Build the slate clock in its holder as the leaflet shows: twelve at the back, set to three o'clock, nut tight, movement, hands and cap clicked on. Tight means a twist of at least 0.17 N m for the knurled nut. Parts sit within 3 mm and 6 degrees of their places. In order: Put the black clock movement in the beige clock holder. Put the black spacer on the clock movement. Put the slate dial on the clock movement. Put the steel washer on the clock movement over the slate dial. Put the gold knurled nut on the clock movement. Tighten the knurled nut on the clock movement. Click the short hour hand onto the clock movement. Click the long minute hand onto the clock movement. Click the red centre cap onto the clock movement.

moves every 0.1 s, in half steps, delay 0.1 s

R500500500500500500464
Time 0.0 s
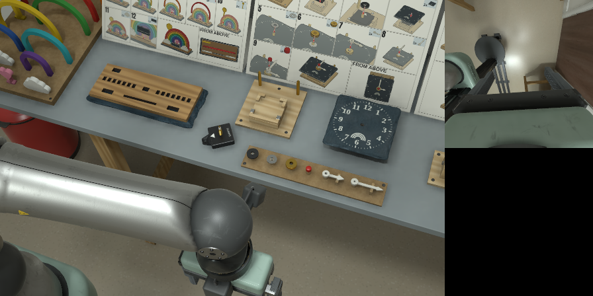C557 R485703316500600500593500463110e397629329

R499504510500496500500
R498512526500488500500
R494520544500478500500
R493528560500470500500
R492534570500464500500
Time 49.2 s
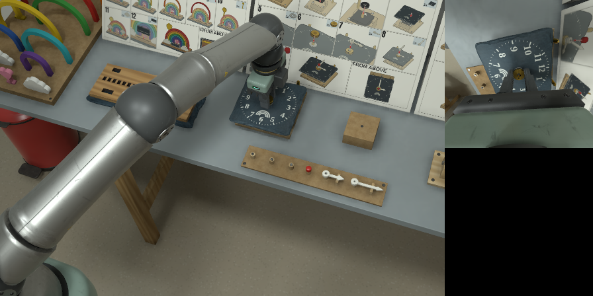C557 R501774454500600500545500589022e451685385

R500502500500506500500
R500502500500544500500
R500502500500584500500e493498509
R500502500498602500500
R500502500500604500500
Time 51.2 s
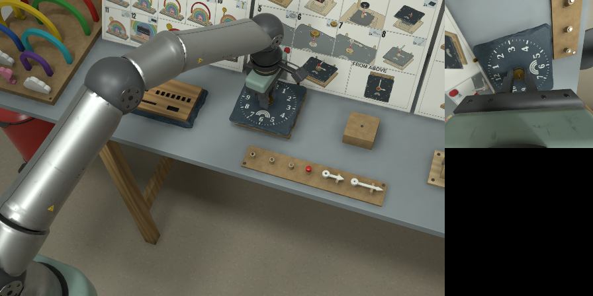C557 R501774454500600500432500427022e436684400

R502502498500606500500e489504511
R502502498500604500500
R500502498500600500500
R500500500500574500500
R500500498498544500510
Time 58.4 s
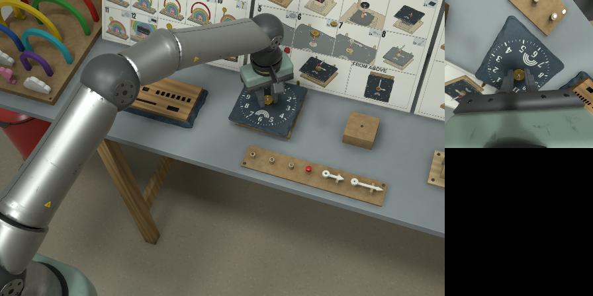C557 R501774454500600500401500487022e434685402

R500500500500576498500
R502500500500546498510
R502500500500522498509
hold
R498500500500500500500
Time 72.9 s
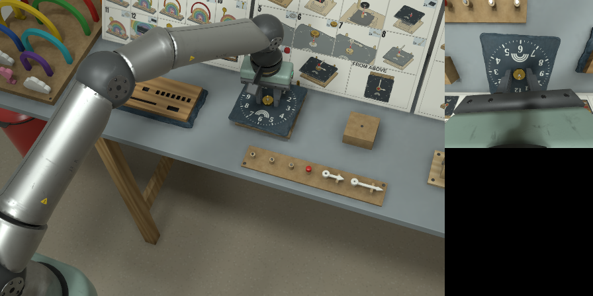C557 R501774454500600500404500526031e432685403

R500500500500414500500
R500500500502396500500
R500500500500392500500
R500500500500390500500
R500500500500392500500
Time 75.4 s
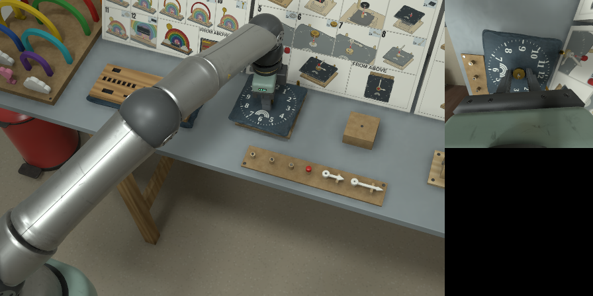C557 R501774454500600500499500600031e454687382

R500498500500424500500
R500500500500454500500
R500500500500480500500
hold
R500500500500500500500
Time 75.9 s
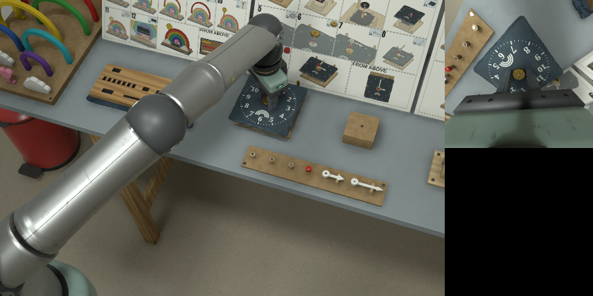C557 R501774454500600500451500587031e455688381

R500500500500500500469
hold
hold
hold
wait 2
R500500500500546500500
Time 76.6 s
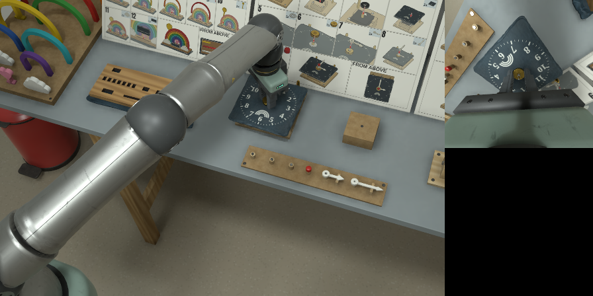C557 R501774454500600500451500587022e455688381

R500500500500592500500
R500500500500608500500
R500500500500608500500
R500500500500608500500
R500500500500608500500e489494509
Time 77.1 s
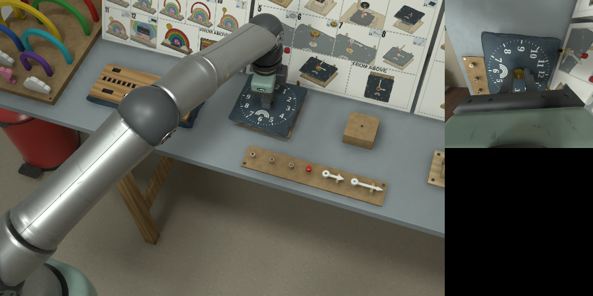C557 R501774454500600500543500590022e451686385

R500500500500608500500
R500500500500608500500
R500500500500610500500
R500500500500610500500
R500500500500608500500
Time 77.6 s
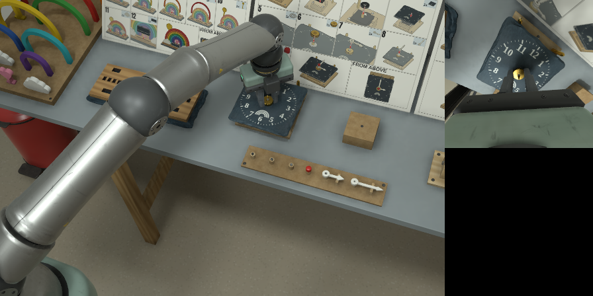C557 R501774454500600500600500509022e447684388

R500500500500608500500
R500500500500610500500
R500500500500610500500
R500500500500608502500
R500500500500608502500
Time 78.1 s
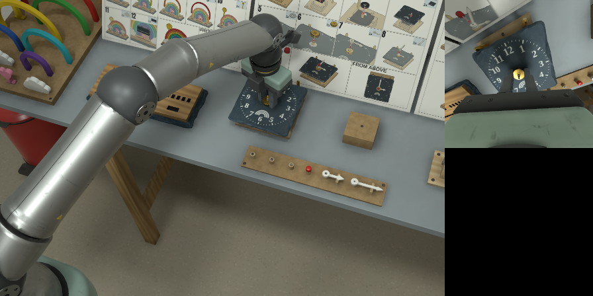C557 R501774454500600500559500419022e442683393

R500500500500610500500
R500500500500610500500
R500500500500608500500
R500500500500608500500
R500500500500610498500
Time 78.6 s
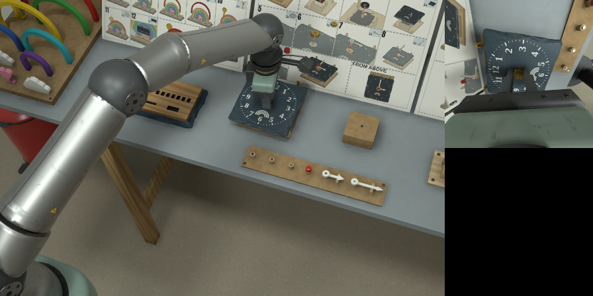C557 R501774454500600500461500408022e438683398

R500500500500610498500
R500500500500610500500
R500500500500610500500
R500500500500610500500
R500500500500606500500
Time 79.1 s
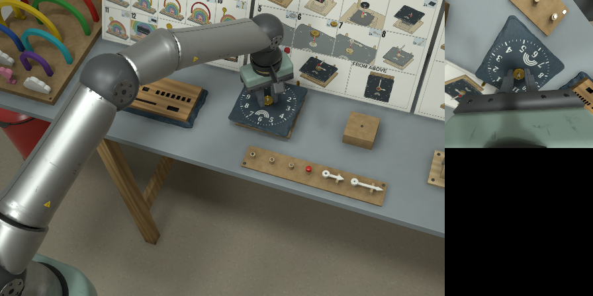C557 R501774454500600500401500486024e433685402

R500500500500578500500
R500500500500548498500
R500500500500522498500
hold
hold
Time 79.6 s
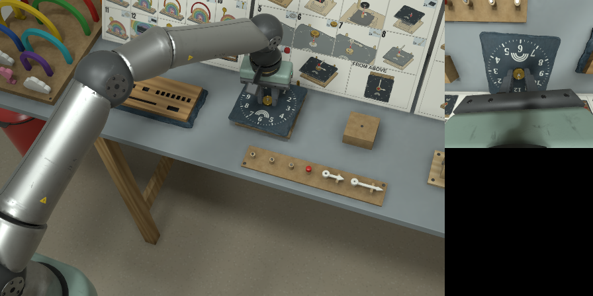C557 R501774454501600500404500527023e431685404

R500500498500522502500e504500498
R500500498500542502500
R500500500500542500500
R500500500500534500500
R502500500500520500500
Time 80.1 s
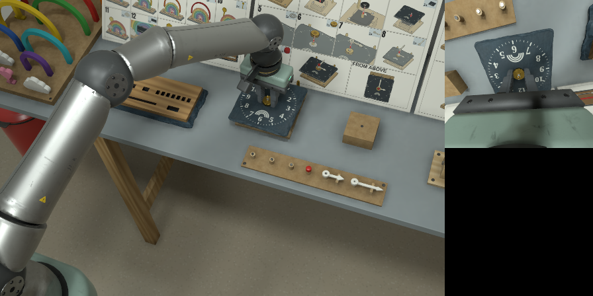C557 R501774454500600500415500552023e431686404

hold
hold
R500500500500504500511
hold
hold
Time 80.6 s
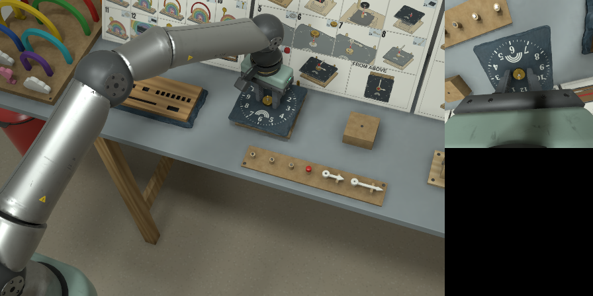C557 R501774454500600500417500555034e431686405

hold
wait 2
R500482500
R502464498500498500494
R507456491500488498500
R514460481500478500500
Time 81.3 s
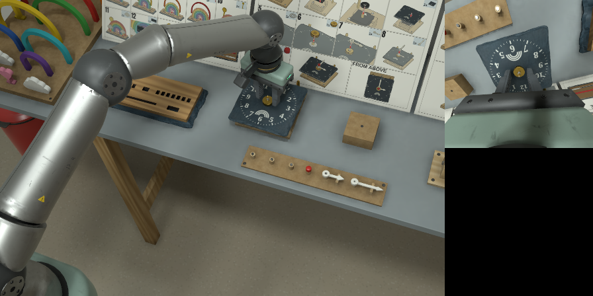C557 R501769454500600500416500554028e431683403

R516476473500470500500
R521494468500466500500
R521500468498464500500
R523502468500464500500
R521502468500464500500
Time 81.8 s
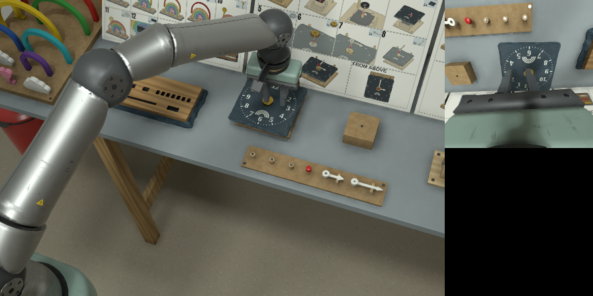C557 R506765446500600500404500526028e434679398

R521502466500464500500
R521502468500464500500
R523500468500464500500
R521502468500462500500
R521502466500464500500
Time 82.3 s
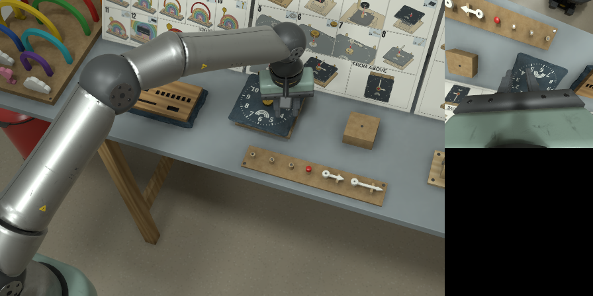C557 R512765437500600500400500492028e439677393

R521502468500464500500
R523500468500464500500
R521500468500464500500
R521500468500464500500
R521502468500464500500
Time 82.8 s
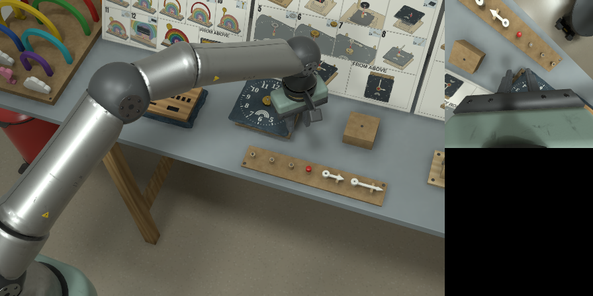C557 R518766428500600500409500458028e443676387

R523502468500464500500
R523502466500464500500
R521502468500464500500
R521502468498464500500
R521504468500464500500
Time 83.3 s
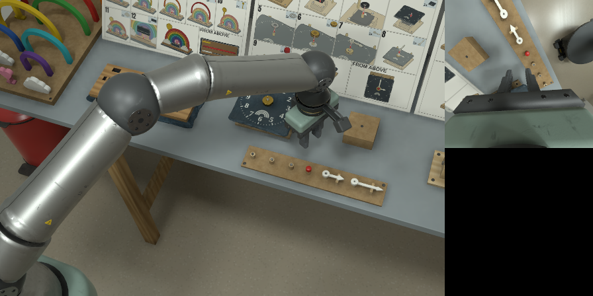C557 R524766419500600500429500429028e448676381

R521510466500464500500
R521514466500464500500
R521524470500466500500
R518532473500470500500
R511536483500480500500
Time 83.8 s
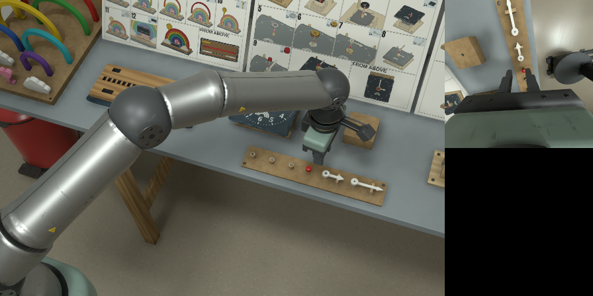C557 R530770410500600500457500410028e453679376

R507536491500488500500
R502526496
R500514498
hold
hold
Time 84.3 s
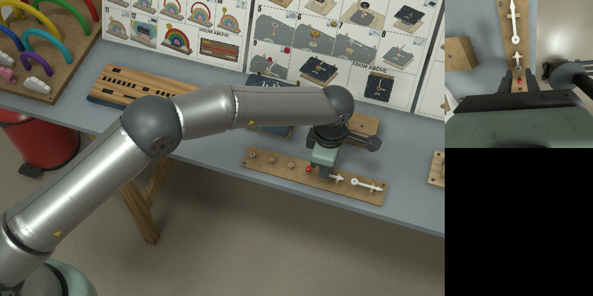C557 R531777408500600500464500407028e455682375

hold
R500510500
R500522502
R500526502
R500524502
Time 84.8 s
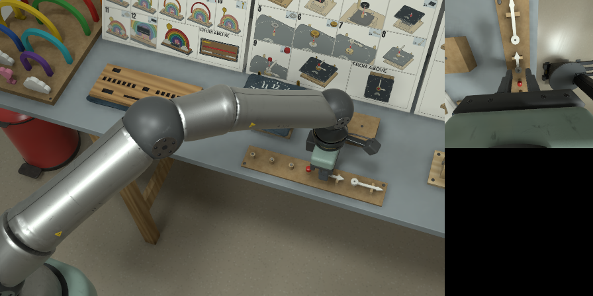C557 R531781408500600500464500407028e456683376

R500518500
R500512500
hold
hold
R502500500500500500472
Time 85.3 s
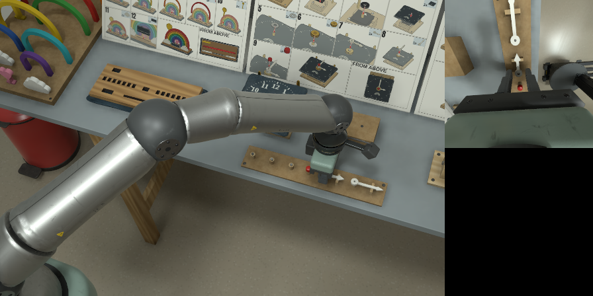C557 R531784408500600500464500407028e456685376

hold
R500500500
hold
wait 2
R500484500
R498464502
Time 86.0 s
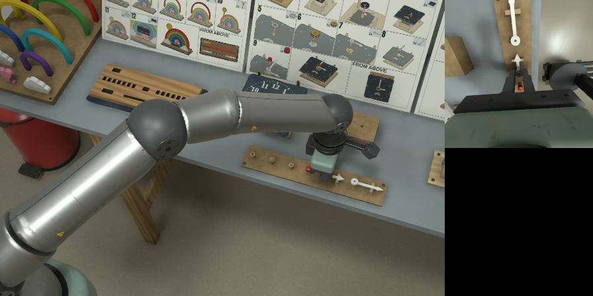C557 R531783408500600500464500407015e456684376

R493442507
R486432519
R472438544
R458456565498502500500
R449476578
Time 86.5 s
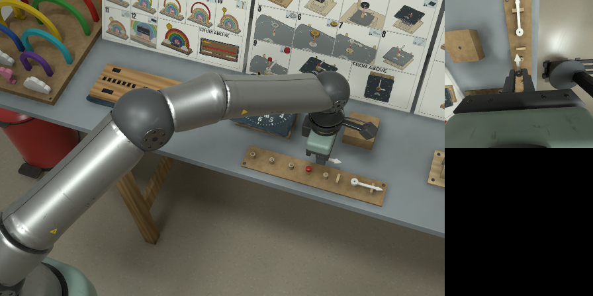C557 R527768415500600500464500407015e450676379

R447486582
R447494582
R447494582
R445494580502502500500
R447494578
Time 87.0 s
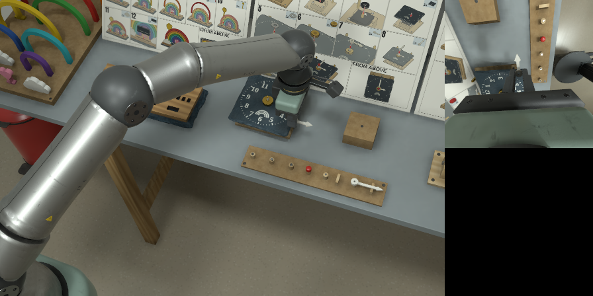C557 R512765437500600500463500407015e441676390

R454494570
R461496561
R474504542
R484514525
R493514511
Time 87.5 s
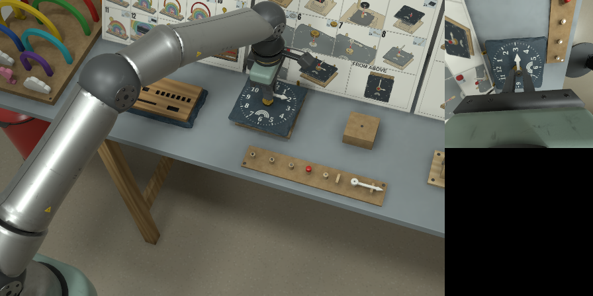C557 R502765453501600500462500407015e437679396

R498508504
R500504500
hold
hold
R500510500
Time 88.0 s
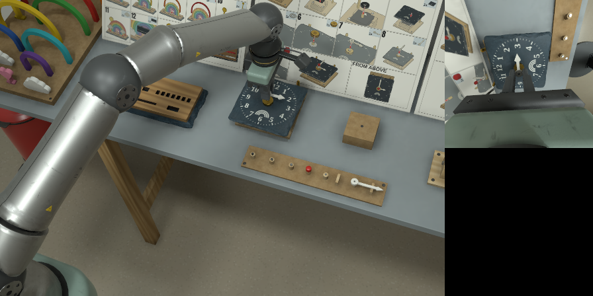C557 R501766454500600500462500407015e437680397

R500520500
R500520500
R500514500
R500508500
hold
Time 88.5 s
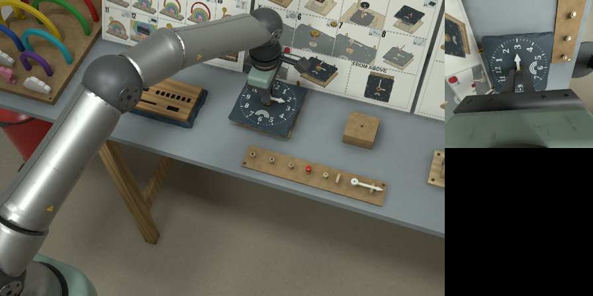C557 R501770454501600500462501407015e437681397

hold
hold
R498506498
hold
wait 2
R500500500
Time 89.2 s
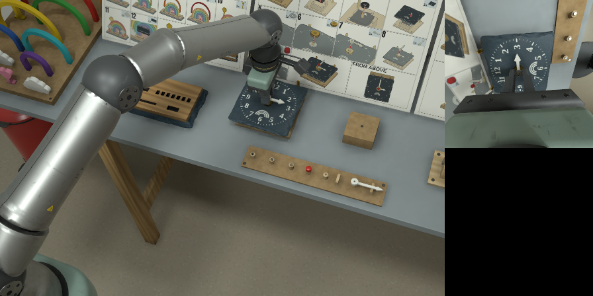C557 R501771454500600500462501407015e437681397

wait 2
R500502500
R500504500
R500504500
R500502500500500500510
R500502500500500500507
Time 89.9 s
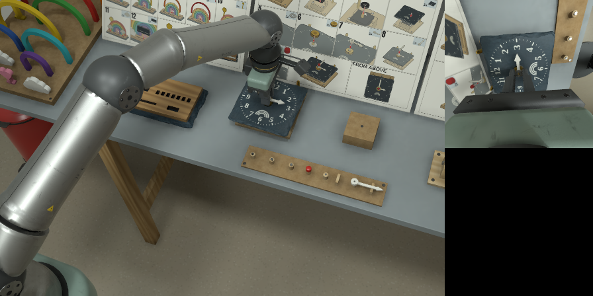C557 R501771454501600500462500407015e437681397

hold
hold
R502498500
R502490500
R502484500
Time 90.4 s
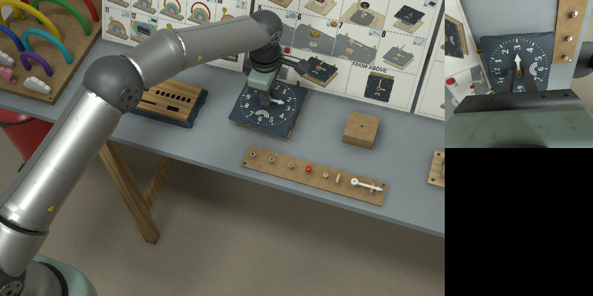C557 R501771454500600500462500407022e437681397

R500486500
hold
hold
R500500500500500500488
hold
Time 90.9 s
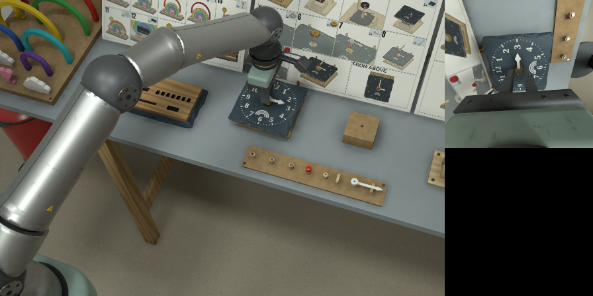C557 R501769454501600500462500407014e437681397

hold
hold
R500502500
R500506500
R500510500
R500514500
